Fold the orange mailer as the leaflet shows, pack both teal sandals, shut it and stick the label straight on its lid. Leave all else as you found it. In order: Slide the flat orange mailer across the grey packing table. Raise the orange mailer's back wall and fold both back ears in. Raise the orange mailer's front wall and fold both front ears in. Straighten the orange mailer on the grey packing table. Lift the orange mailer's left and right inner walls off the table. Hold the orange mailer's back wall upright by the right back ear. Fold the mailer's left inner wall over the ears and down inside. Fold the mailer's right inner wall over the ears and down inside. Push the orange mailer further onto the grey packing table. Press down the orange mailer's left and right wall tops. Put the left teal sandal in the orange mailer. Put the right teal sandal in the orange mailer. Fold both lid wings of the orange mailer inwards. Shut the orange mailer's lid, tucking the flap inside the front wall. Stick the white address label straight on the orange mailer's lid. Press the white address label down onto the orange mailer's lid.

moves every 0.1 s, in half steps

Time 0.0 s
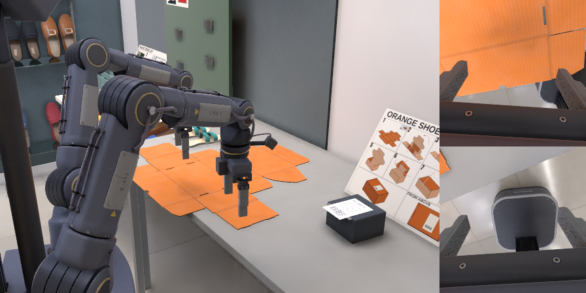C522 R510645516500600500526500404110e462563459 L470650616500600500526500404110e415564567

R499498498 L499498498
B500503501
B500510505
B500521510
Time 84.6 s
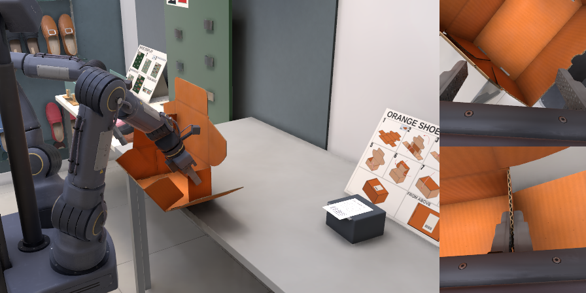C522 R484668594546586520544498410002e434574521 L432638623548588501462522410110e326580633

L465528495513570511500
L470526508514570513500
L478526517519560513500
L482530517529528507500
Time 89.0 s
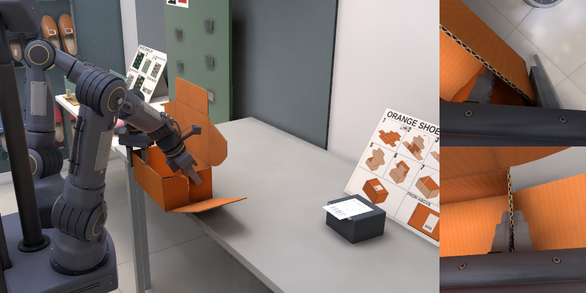C522 R484668594546587520544498410002e434574521 L431671630500600499407500536041e364573627

L495510503
hold
hold
L496502500500500500481
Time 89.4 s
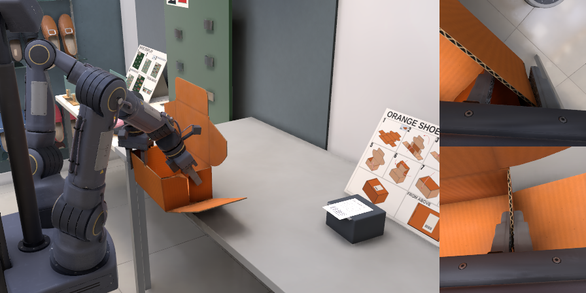C522 R484668594545587520544498410002e434574521 L431673630500600498407501536041e364573627

L491504500500498500468
L488504502
L484502504
L486502503
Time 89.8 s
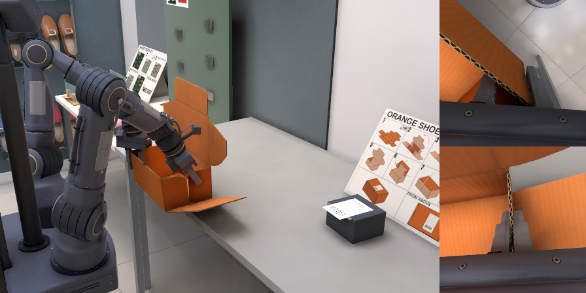C522 R484668594545587520544498410002e434574521 L430673630502600498407503536032e362573628

L487502505
L489502504503498505500
L490504503503498505490
L492516502501498506490
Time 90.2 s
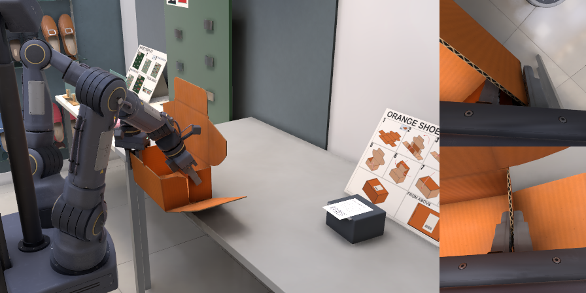C522 R484668594545587520544498410002e434574521 L428673631502600498407503536022e361573628

L495528503
L497540502
L498548501502498503500
L498538501e532502487
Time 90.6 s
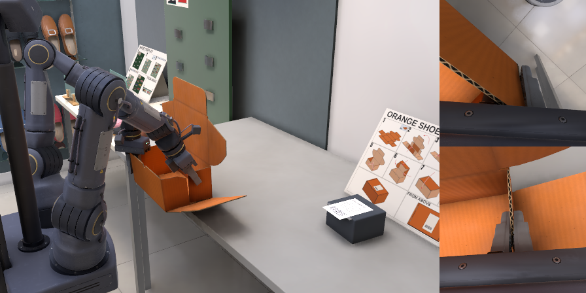C522 R484668594545587520544498410003e434574521 L428677631501600499407502536018e363573628

L497530499
L497528499500498504496
hold
hold
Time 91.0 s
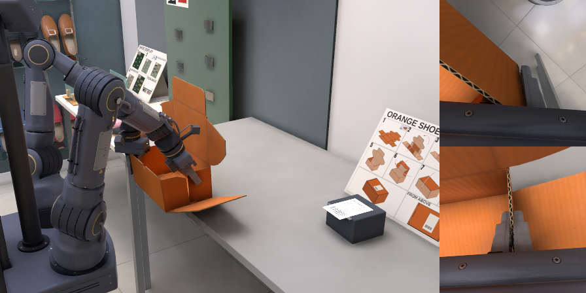C522 R483667594546586521544498410002e434574521 L428677631502600500407502536018e364573626

L497522499498500505490
L497514499
L497504499
L497502499
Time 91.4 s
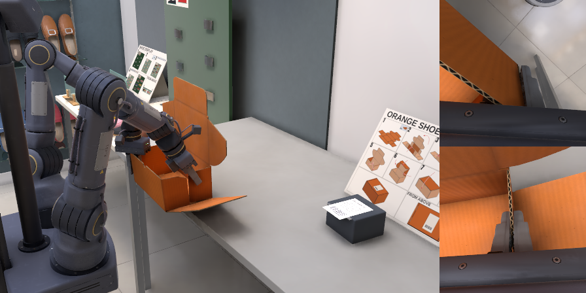C522 R484668594545587520544498410002e434574521 L428677631501600499407501536017e364573627

hold
R500512496
hold
R500510496495500498528
R500504496498500501500
R498498497501500502500
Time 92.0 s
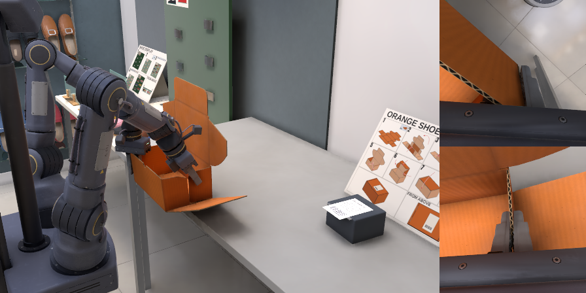C522 R484668594544587520544499410002e434574521 L428677631501600499407501536017e364573627

R499496498501500502500
R499492498497498504518
R496470493487496519500
R492442486479490537500
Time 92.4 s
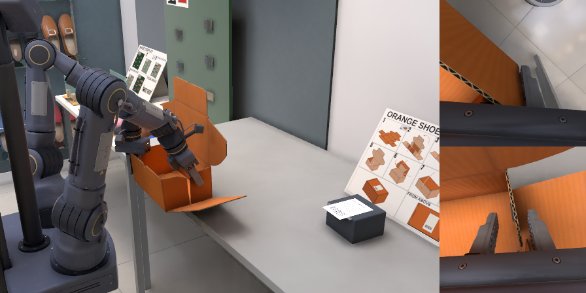C522 R484667593541589520545499411036e434574519 L428677631501600499407501536017e364573627

R499430470483486547500
R512432452493486545500
R535446432511492535500
R553462415525496527496
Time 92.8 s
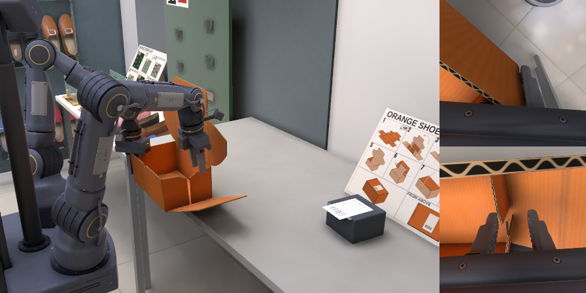C522 R486652584508598517552511415036e436575514 L428677631501600499407501536017e364573627

R561474404533500523500
R556478404536500523500
R547480400541500523500
R533482399542500525506
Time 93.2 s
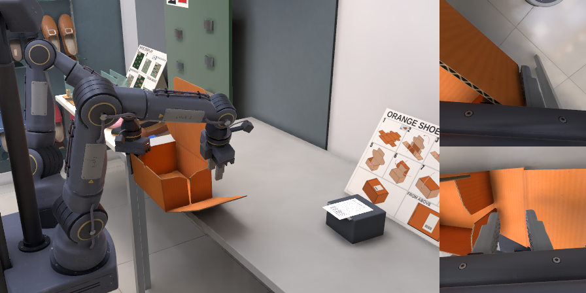C522 R498647563491590542547541422032e434576506 L428677631501600499407501536017e364573627

R523486393545502527500
R514496398546500529509
R503518400548500528500
R493542410545500527500
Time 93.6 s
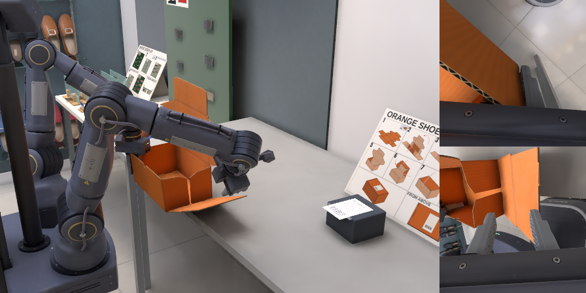C522 R502646541475567570535573442041e443579506 L428677631501600499407501536017e364573627

R482564416542500527500
R475578431538500522503
R470590464529500518500
R470588492521500513500
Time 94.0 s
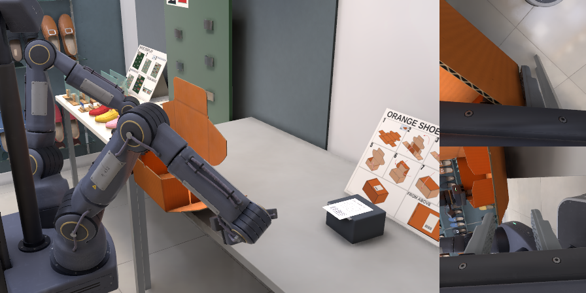C522 R497663527467540585521591466044e461591503 L428677631501600499407501536017e364573627

R480554505
R492518502
R497502502
hold
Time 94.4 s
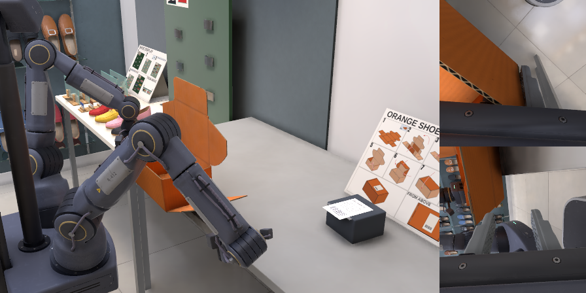C522 R495670527466535587519593470044e465594502 L428677631501600499407501536017e364573627

R498498501500500500500
hold
R491504521497500499500
R475512558496498497500
R467504576491494496505
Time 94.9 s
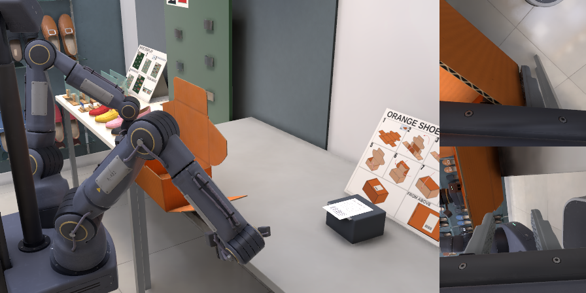C522 R493671533465536587519593469044e464593503 L428677631501600499407501536017e364573627

R473488566482494492500
R483470547475494489510
R490458535470492487500
R495458528467492486524
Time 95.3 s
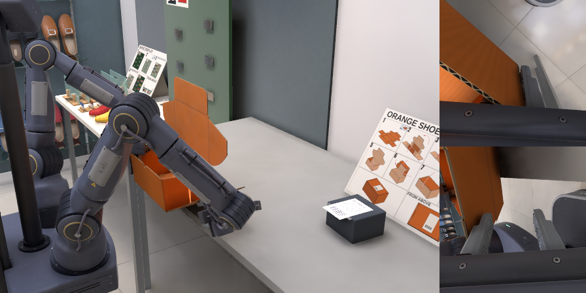C522 R489666544464552577527585455054e452584507 L428677631501600499407501536017e364573627

R496462525467492486500
R494462538474494490515
R487458562485494497500
R482458581492494502506
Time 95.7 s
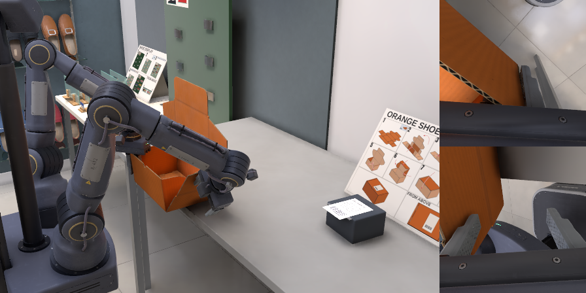C522 R488658553465568564535573442082e442579507 L428677631501600499407501536017e364573627

R478460591
R469468588
R456476589
R450488586503500501494
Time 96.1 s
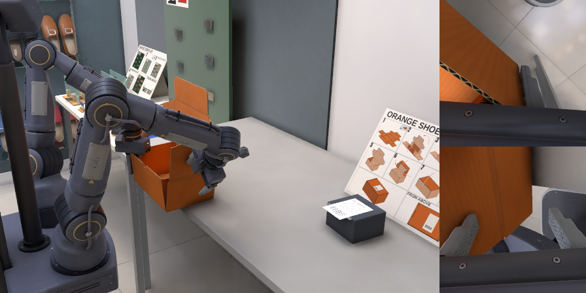C522 R482651572463569562535572441087e439577508 L428677631501600499407501536017e364573627

R447500585
R453508575496500497491
R462512556486500492500
R471514539478500485503
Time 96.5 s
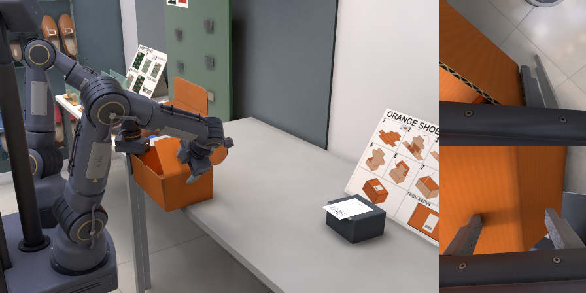C522 R474652586464571561536571439078e438577510 L428677631501600499407502536017e364573627

R481514527472500483500
R487516519469500481500
R492520511469500481500
R494526506468500479482
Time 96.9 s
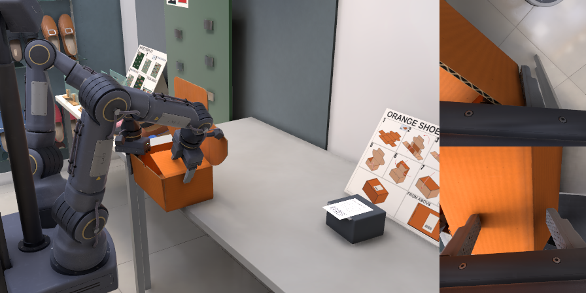C522 R470656592475587542544549425081e437576513 L428677631501600499407501536017e364573627

R497536502468500479500
R499548498468498479460
R503554494469498481460e505498550
R506554485469500481460
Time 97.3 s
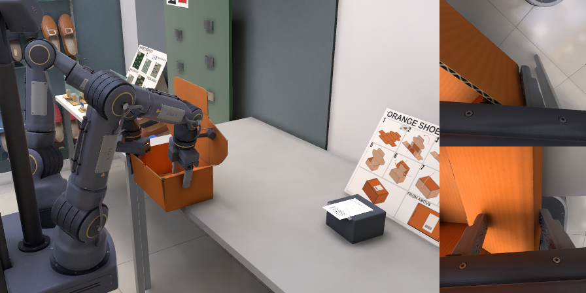C522 R471665592488597520550523417056e439575521 L428677631501600499407501536017e364573627

R506554483469500481500
R506550485473500485500
R504538491482500489500 L499502498499500503500
R504522491492500493495
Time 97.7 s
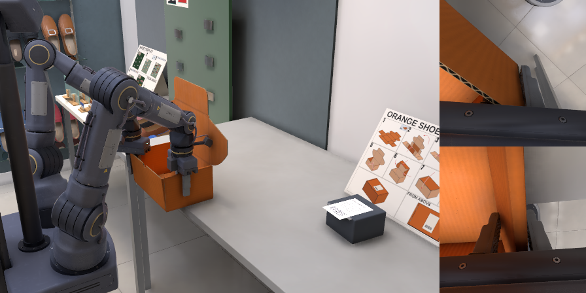C522 R472675589499600501552501414031e439576530 L428677631501600499407501535017e364573627

R501504490
R504500486497502499490
R506496485498500501490
R508494486497500499490
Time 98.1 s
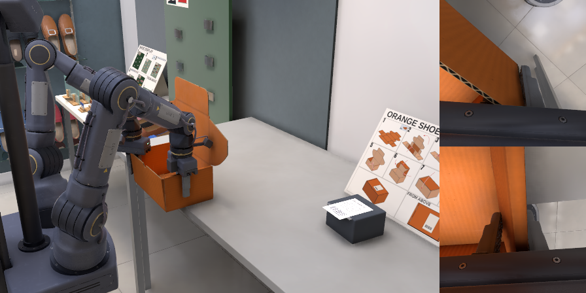C522 R473675588500600502551502414024e439576529 L428677631501600499407501536017e364573627

R507494487496500497490
R504494491495500498490
R503496494496500497490
R502496495497500499491
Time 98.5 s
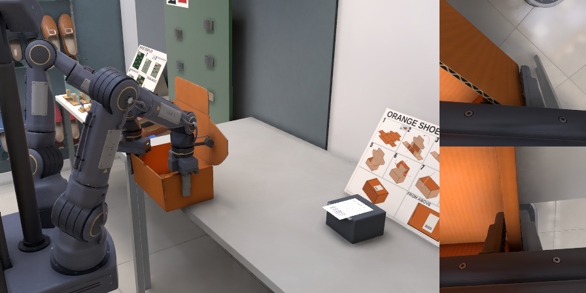C522 R473674587500600501551501414016e439576528 L428677631501600499407501536017e364573627

R502498495497500499492
R501498497499500498494
R500498500499500498495
R498498501500500500495
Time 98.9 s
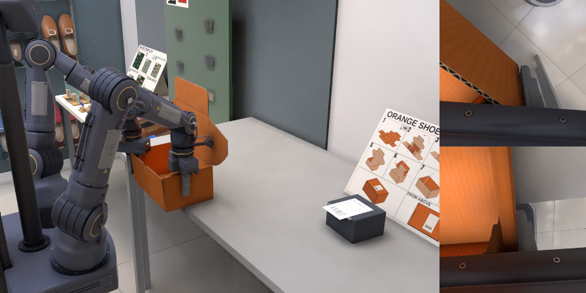C522 R474674587500600500551500414009e439576528 L428677631501600499407501536017e364573627

R498498501500500500500
R499502498500500500497
R501508497
R500518496
R500528496
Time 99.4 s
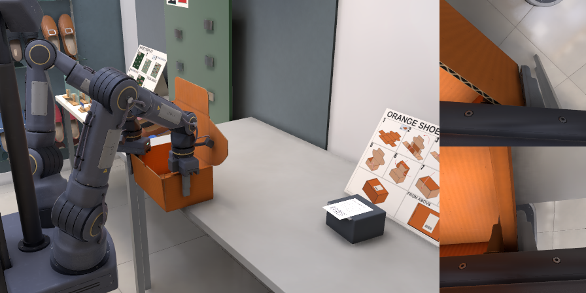C522 R474674587500600500551500414009e439576529 L428677631501600499407501536017e364573626

R500536496500500500508
R500536496500500500506
R500522496500500500508
R500520496498500501506
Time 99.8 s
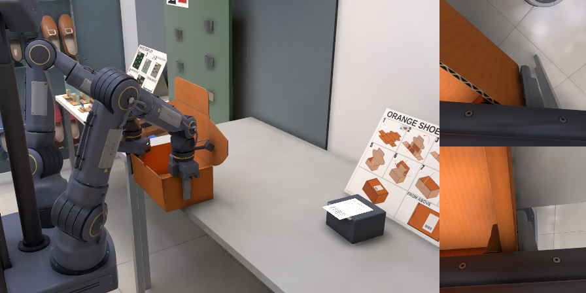C522 R474677587501600501551500414010e440576530 L428677631501600499407501536017e364573626

R499514494498500501492
R499504494
R499498494
R499498494498500501504
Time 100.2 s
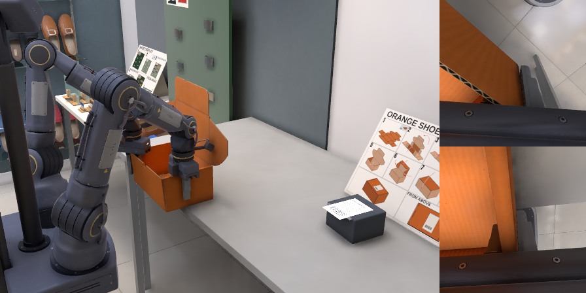C522 R474677587501600500551500414009e440576530 L428677631501600499407501536017e364573627

hold
R500498496
hold
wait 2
R517498506 L513502511
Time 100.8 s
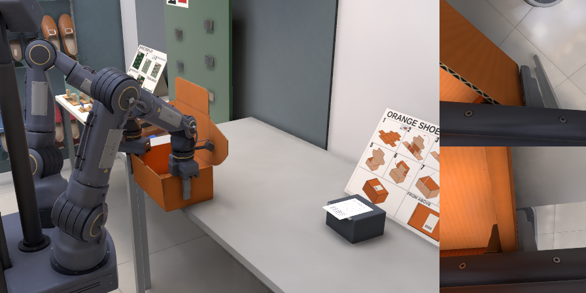C522 R474677587501600500551500414009e440576530 L428677631501600499407501536017e364573627

R536498519 L531500522
R555500533 L550500536501498502500
R563500538500498500500 L559500540
R570500543 L566502543500498500500
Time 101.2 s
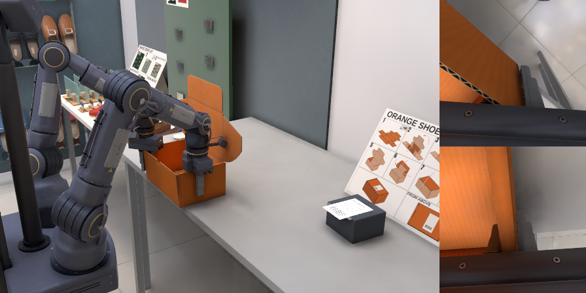C522 R486677594500600500552500415009e445579537 L440677638500600499406501535017e374574626

R570498543 L567502545500498500500
R570498543 L565502546
R570500543500498500500 L564500544500498500500e566526504
R569500541 L563502543
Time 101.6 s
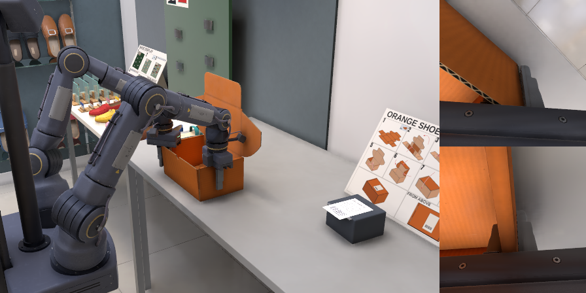C522 R500677604500600500553500415009e453586547 L454677647500600499406501534017e387578627

R568500540 L563502543500498500500
R555498533 L550502536
R536498519 L532500524
R517498506 L513500511
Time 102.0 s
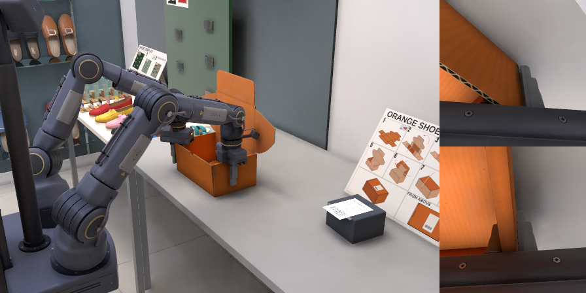C522 R510677610500600500553500416009e459593555 L464677653501600499406501534017e397584629

R507498501500500500500
hold
hold
R501500497500500500521 L497500502501498502514
L497500502501498502513
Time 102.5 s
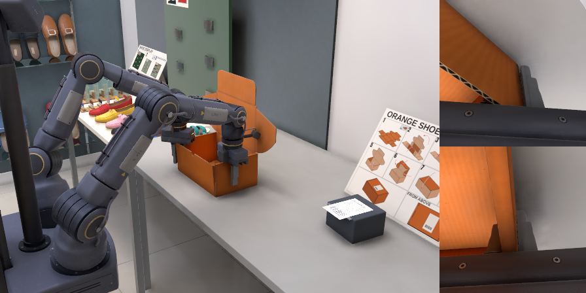C522 R511677610500600500554500416009e460594555 L464677653501600499406501533017e397584629

hold
hold
L497502499498500501500
hold
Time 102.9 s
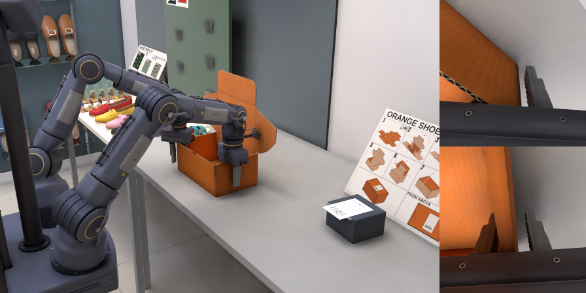C522 R511677610500600500554500416030e460594555 L464677653500600499406501533030e397584629

R497474499 L497476499
R497428499 L498430501
R499390498496500497500 L498392501504500503500
R500384496490500494500 L496384500510500506500e486486478
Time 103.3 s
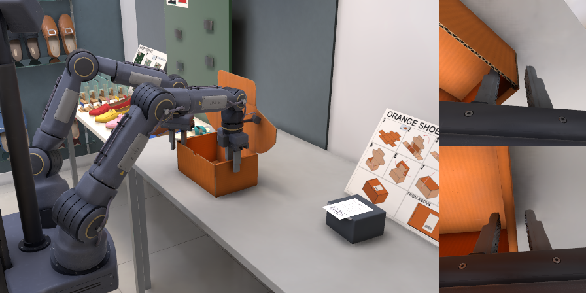C522 R511661610501600498554498416030e458591554 L464661654499600501406499533030e393582629

R504410491482500489500 L498410508518500511500
R510454481472500483500 L500452521526500518500
R512498480475500484500 L500496525523500517500
R505522488 L501522513512500509500
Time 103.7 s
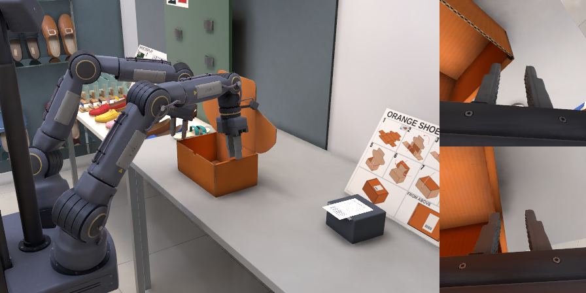C522 R513653607510598484553480417030e454591558 L464653657490598515406485532030e396582624

R500528496 L498528501
R499526498 L497526499
R499526498498500501500 L497528499
R499526498
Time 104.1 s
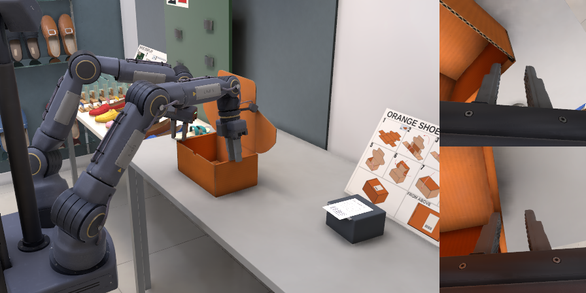C522 R513655607512598484552480417029e454591558 L464655658491598517406486532029e397582624

R499526498
hold
hold
R499488498496500500521 L497488499500500504521
R500456491498496501500 L495456498499496503500
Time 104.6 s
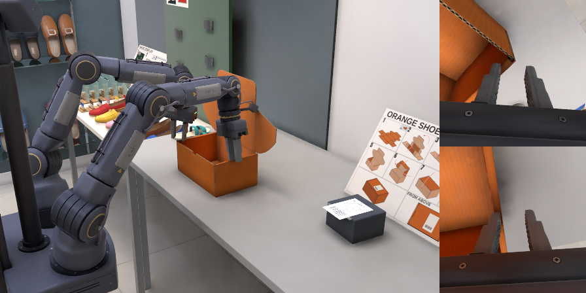C522 R513654607511598483552479417030e454591559 L464655658489598516406485532030e397583624

R500444454509480500500 L486444492496472489500
R494454412518462499500 L475458484493446476500
R494468391521454500500 L473472481492432473500e445472492
R495474393522452502500 L474478482489430472500e444474490
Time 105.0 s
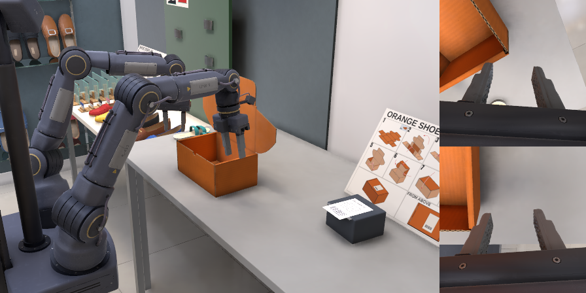C522 R513645592514599495570487430050e449581539 L460646655498599510400498500050e388578623

R496476395522450499500 L476480486487430473500
R494474396523452496500 L474478487485430474500
R495472393522452494500 L474478487484430475500
R496472395520452491500 L476478486480432477500
